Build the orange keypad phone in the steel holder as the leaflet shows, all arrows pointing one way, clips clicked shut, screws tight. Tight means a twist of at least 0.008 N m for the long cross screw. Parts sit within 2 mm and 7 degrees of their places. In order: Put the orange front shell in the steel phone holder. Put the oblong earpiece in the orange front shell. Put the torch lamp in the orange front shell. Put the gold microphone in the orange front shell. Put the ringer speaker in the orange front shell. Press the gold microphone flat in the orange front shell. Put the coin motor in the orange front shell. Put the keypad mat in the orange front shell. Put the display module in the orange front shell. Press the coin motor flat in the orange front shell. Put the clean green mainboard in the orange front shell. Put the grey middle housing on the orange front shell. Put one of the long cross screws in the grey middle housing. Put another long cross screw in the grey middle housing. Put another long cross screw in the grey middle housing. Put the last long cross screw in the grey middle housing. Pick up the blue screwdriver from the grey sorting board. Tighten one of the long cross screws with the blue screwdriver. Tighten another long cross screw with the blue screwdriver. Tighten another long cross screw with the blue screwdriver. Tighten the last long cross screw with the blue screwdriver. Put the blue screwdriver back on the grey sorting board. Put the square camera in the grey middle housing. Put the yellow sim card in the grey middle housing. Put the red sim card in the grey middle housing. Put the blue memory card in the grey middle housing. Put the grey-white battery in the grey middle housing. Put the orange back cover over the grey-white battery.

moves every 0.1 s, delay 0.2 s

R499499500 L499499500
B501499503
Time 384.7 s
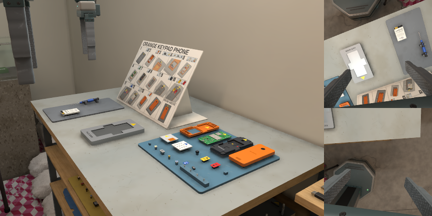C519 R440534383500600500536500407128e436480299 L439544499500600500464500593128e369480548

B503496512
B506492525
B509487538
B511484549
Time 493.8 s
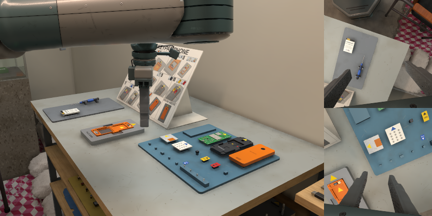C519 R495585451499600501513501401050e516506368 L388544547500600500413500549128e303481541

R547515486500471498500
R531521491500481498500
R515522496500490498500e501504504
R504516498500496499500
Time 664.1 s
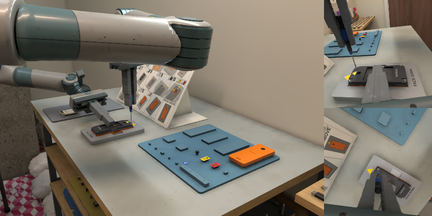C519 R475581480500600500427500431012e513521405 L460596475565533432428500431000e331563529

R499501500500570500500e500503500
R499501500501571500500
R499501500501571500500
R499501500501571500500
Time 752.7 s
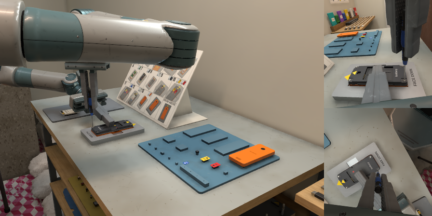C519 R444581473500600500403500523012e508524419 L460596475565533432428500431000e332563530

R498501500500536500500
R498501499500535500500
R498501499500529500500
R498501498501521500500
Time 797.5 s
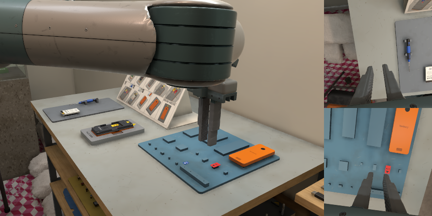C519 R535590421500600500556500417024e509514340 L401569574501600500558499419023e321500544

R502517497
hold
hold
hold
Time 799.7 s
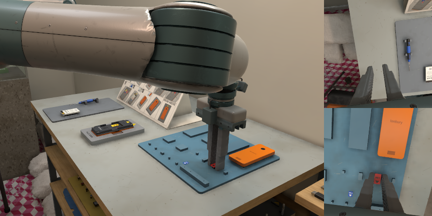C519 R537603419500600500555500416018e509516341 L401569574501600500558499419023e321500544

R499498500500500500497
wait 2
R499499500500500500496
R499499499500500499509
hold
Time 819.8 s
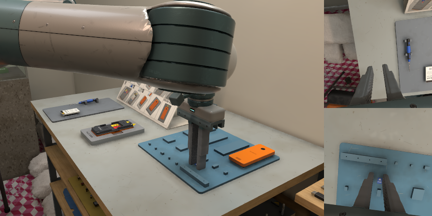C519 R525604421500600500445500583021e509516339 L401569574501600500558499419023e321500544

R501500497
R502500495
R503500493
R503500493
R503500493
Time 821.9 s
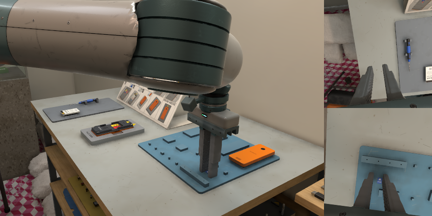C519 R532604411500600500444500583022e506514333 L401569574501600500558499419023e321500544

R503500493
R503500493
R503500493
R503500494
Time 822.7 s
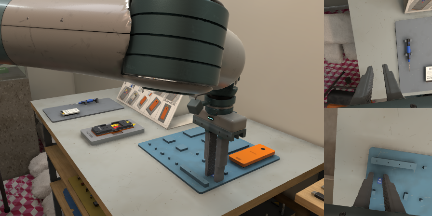C519 R535604407500600500445500583022e505513330 L401569574501600500558499419023e321500544

R503500493
R504500493
R503500494
R503500494
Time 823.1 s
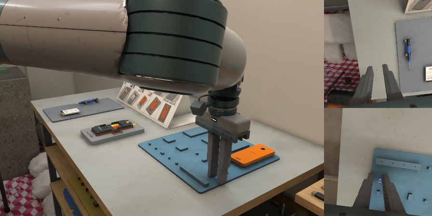C519 R536604405500600500445500583022e504513329 L401569574501600500558499419023e321500544

R503501494
R503501494
R502501494
hold
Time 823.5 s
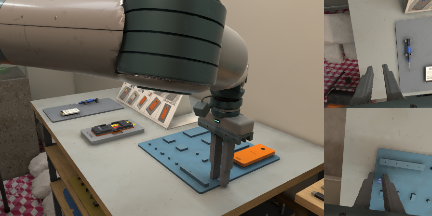C519 R538604403500600500445500583022e503512328 L401569574501600500558499419023e321500544

hold
hold
hold
R498500501
R498500502
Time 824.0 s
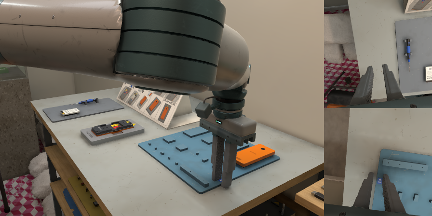C519 R538604402500600500445500583022e503512327 L401569574501600500558499419023e321500544

R499500504
R500500505500500500495
R501500506
R501500505500500500497
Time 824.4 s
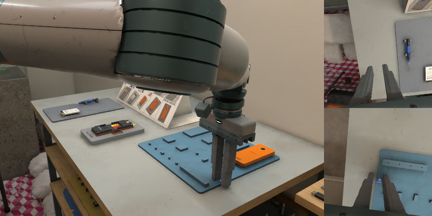C519 R538604402500600500445500583016e504512328 L401569574501600500558499419023e321500544

hold
hold
hold
R499500499
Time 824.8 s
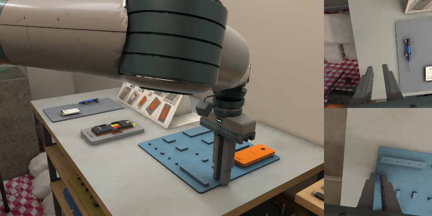C519 R538604404499600500445500583013e504513329 L401569574501600500558499419023e321500544

R498499498500499499500
R498499498500495499500
R498499498500490500500
R497499499500484500500
R498499499500479500500
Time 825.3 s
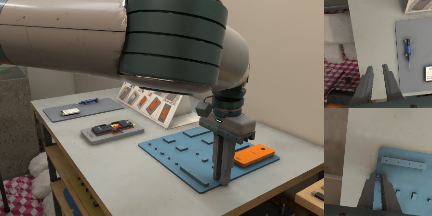C519 R538604404500600500440500580014e504513329 L401569574501600500558499419023e321500544

R498499500500473500500
R498499500500470500500
R498499500500468500500
R498499500500468500500
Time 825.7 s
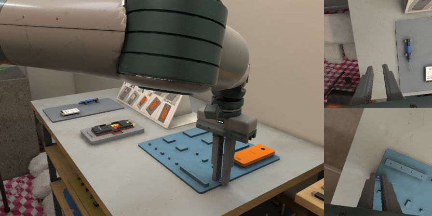C519 R538604403500600500420500560013e504513329 L401569574501600500558499419023e321500544

R499499500500470500500
R499499500500474500500
R499499501500483500500
hold
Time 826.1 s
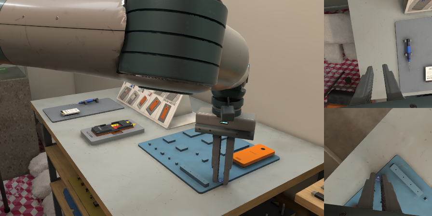C519 R538604403500600500404500527013e504512329 L401569574501600500558499419023e321500544

hold
hold
R499499499500494500500
R499499499500488500500
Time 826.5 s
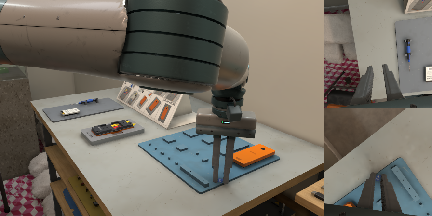C519 R538604404500600500402500520013e504513329 L401569574501600500558499419023e321500544

R499499500500480500500
R499499500500474500500
R499499500500469500500
R498499500500466500500
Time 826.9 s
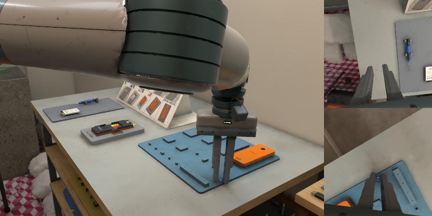C519 R538604404500600500400500504013e504512329 L401569574501600500558499419023e321500544

R498499500500466500500
R498499500500466500500
R499499499500468500500
R499499499500470500500
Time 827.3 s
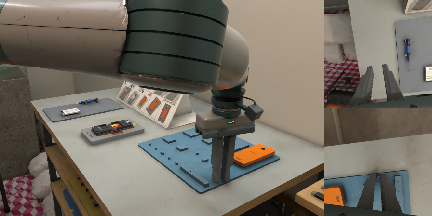C519 R538604404500600500409500459013e504512329 L401569574501600500558499419023e321500544

R499499499500476500500
R499499500500482500500
hold
R499499500500496500500
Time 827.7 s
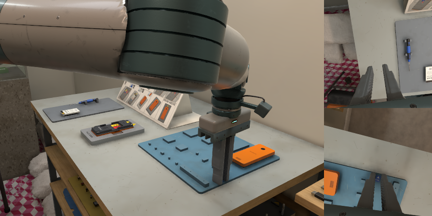C519 R538604404500600500426500433013e504512329 L401569574501600500558499419023e321500544

hold
hold
hold
R499499499500505500509
R499498499500510500500
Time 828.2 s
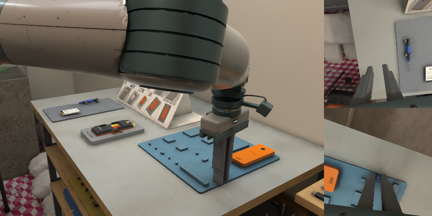C519 R538604404500600500428500430013e504512329 L401569574501600500558499419023e321500544

R499496500500514499500
R499494500500517500500
R498492500500525500500
R498492500500534500500
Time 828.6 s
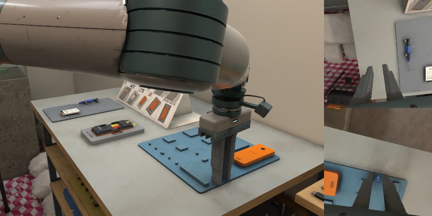C519 R538603404500600500419500441022e504512329 L401569574501600500558499419023e321500544

R498494500500544499500
R498496500500551500500
R498497500500555500500
R499498500500556500500
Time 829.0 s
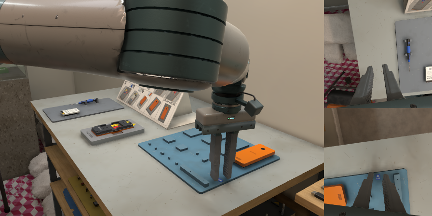C519 R538601404500600500401500486022e504512328 L401569574501600500558499419023e321500544

R499498500500556499500
R499498500500555499500
R498497500500553500500
R498496500500547500500
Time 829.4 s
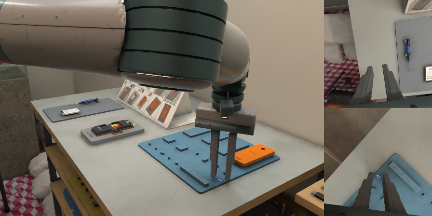C519 R538601404500600500410500544022e504512329 L401569574501600500558499419023e321500544

R499496500500532500500
R499497500
hold
hold
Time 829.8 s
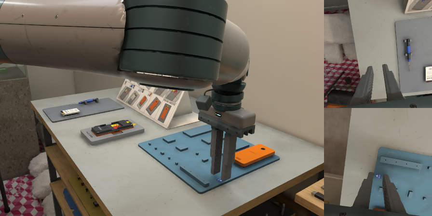C519 R538600404500600500444500583022e504511329 L401569574501600500558499419023e321500544

hold
R498501500
R498504501
R498506500
R498507500
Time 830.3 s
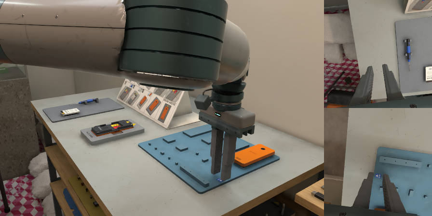C519 R538600404500600500444500583022e504511329 L401569574501600500558499419023e321500544

R499506499
R499505500
R499503500
R499502500
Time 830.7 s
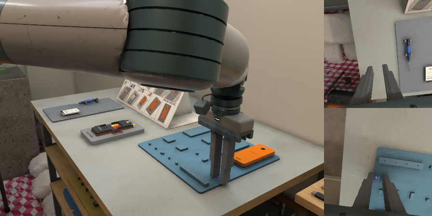C519 R537603404500600500444500583022e504512329 L401569574501600500558499419023e321500544

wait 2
R500501498
R500501497
R501500496
R502501494
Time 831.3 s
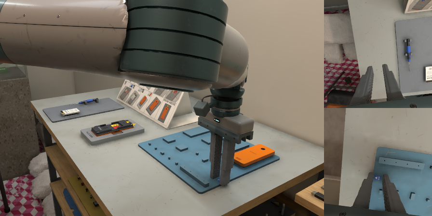C519 R537604404500600500444500583022e504512329 L401569574501600500558499419023e321500544

R503501493
R504501493
R503501494
R501501496
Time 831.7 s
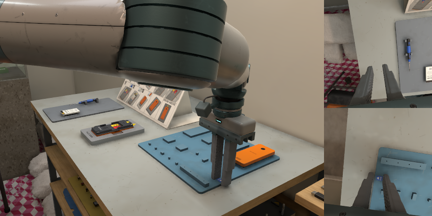C519 R538604403500600500444500583022e504512329 L401569574501600500558499419023e321500544

R499501498500500500500
L499500500500499500500
hold
L499499499
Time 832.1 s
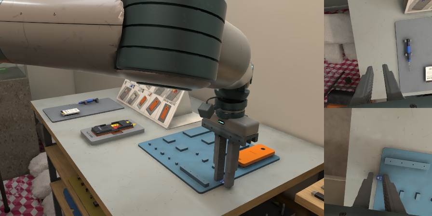C519 R539604402500600500444500583022e504511328 L401569574501600500558499419023e321500544

hold
R499501499
hold
R500501498
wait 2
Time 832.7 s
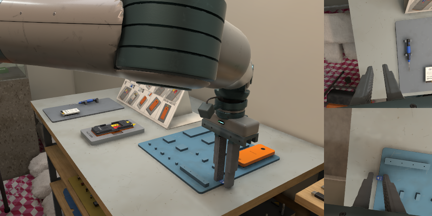C519 R539604402500600500444500583022e503511328 L401569574500600500559499419023e321500544

hold
hold
hold
hold
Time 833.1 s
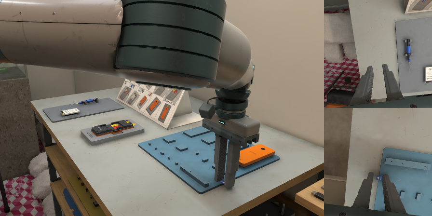C519 R540604401500600500444499583022e503511328 L401569574500600500559499419023e321500544

R498500500
R498498501
R497495501
R497492502500503500500
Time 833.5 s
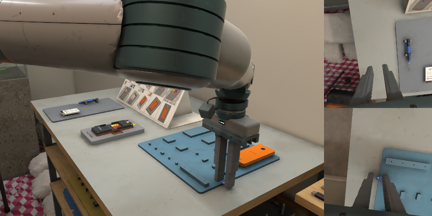C519 R539604401500600500444500583022e503511328 L401569574500600500559499419023e321500544

R498489500500515499500
R499490499500530500500
R500492497500542500500
R501495497500549500497
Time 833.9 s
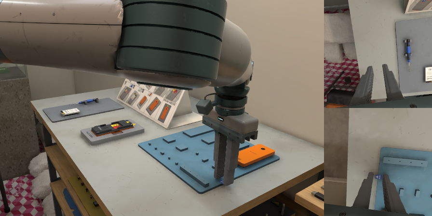C519 R539601402500600500458500591022e503511327 L401569574500600500559499419023e321500544

R501497496500553500500
R501498496500554500500
R501498496500554500500e500504500 Le502501500
R501499497500554500500
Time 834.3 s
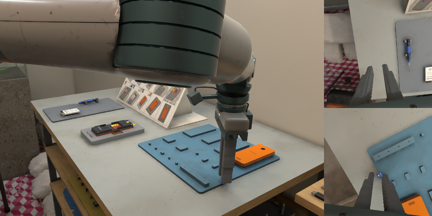C519 R540600401500600500518500598019e503510327 L401569574500600500559499419023e321500544

R501498497500553500500
R501499496500550500500
R500499497500534500500
R499499498500517500500
